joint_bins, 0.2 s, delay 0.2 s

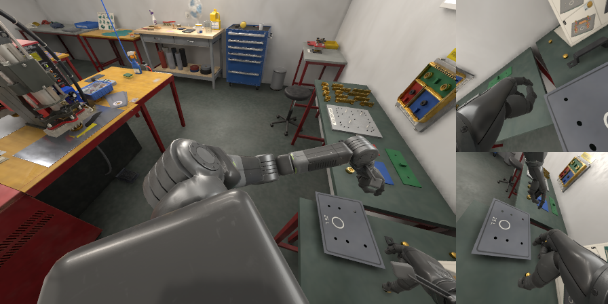R joints 41 29 -52 115 34 -81 31, 437 -54 959, 0 0 -100, 87 50 0, 55, tips 15 -1 124, 15 95 126, 7 44 75, -10 40 66, -21 39 59. L joints 45 16 -28 73 38 -71 -10, 605 148 929, 0 0 -100, -86 51 0, 0, tips 33 -78 94, 29 -110 121, 5 -40 64, -10 -37 59, -22 -38 54. Torso joints 383. Base. Head 67 48. Camera 21 79 1473, 26 61 -75, 92 -39 0

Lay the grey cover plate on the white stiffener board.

128 128 128 128 128 128 128 146 128 128 128 128 128 128 128 128 128 128 128 128 128 128 128 128 128 128 129 128 128 128 0 128 128 128 128 128 128 128 128 128 128 128 128 128 128 128 128 128 128 128 128 128
